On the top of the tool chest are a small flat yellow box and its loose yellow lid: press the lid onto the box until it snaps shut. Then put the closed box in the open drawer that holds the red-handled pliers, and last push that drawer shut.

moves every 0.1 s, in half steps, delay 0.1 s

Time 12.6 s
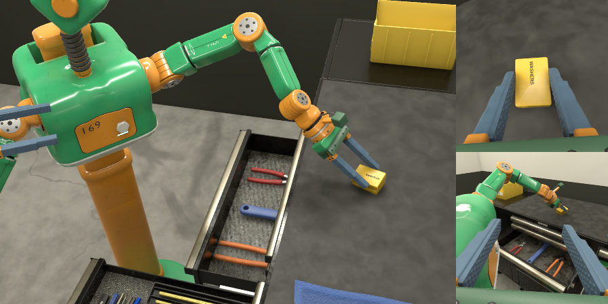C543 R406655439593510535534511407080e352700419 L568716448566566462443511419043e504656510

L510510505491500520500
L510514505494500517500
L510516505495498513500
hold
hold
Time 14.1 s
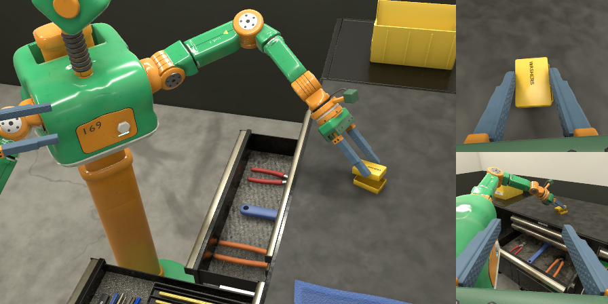C543 R407655440593510535534511407080e352700419 L568714452557556440442475422043e503664525

L500508483
L503502480
L502498482501498499500
L500500486510498499500
L498502486518500499500
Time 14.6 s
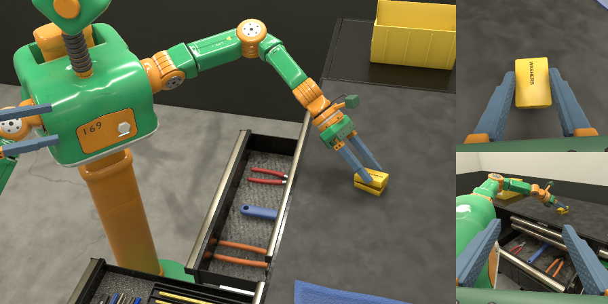C543 R407655439593510535534511407080e352700419 L569715447557557442443477421043e505666522

L498504486523502498500
L497506489523500498500
L499506493521500499500
L499506496521500499500
L500510497518500499500
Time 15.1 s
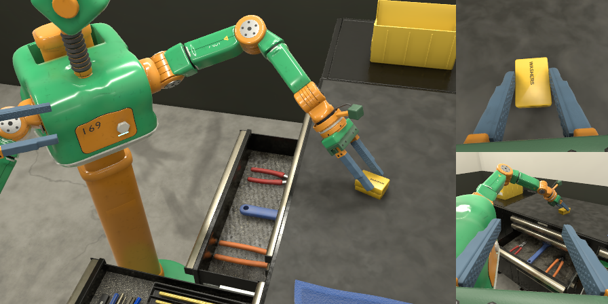C543 R407655440593510535534511407080e352700419 L568716444557568454442494419043e505658510

L502510496516500499500
hold
hold
hold
hold
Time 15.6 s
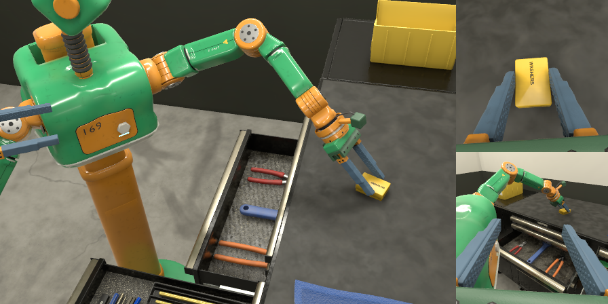C543 R407655439593510535534511407080e352700419 L569718444557571459442500419043e505657506

hold
hold
hold
L499504501
L497510503
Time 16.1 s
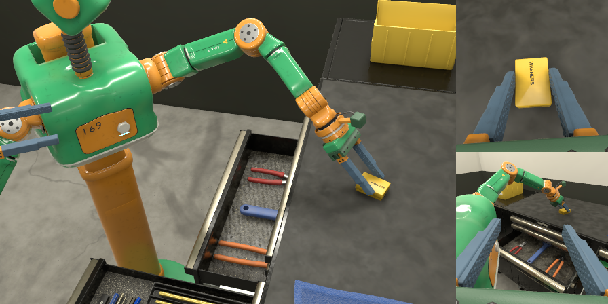C543 R407655439593510535534511407080e352700419 L569718443557571459442500419043e505657506

L497514503501500501500
L499518501
L499520501503500503500
L499522501
hold
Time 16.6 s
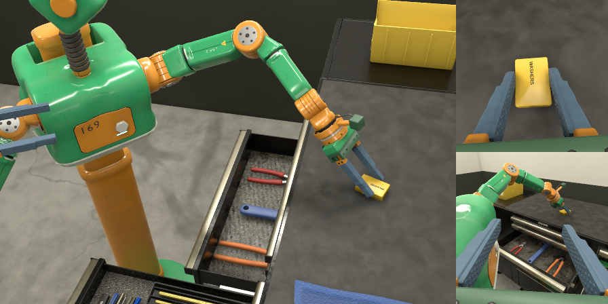C543 R406655440593510535534511407080e352700419 L569719443558570459442500419043e505658504

hold
L500510503503500503500
L498496504501500501500
L496476504
L491454508
L470448523e493484545
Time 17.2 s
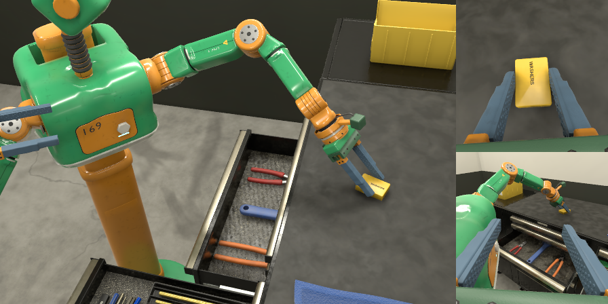C543 R408655439593510535534511407080e352700419 L569717443557571459442500419043e504656507

L452456537
L451470535
L462484527
L478494515
hold
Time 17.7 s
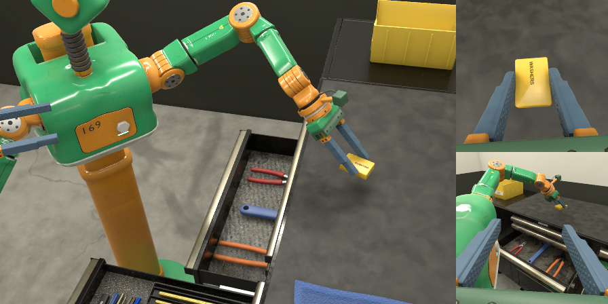C543 R407655440593510535534511407080e352700419 L559708451558570459442500419043e502655520

hold
hold
hold
L497498489500508500500
L498498472500518500500
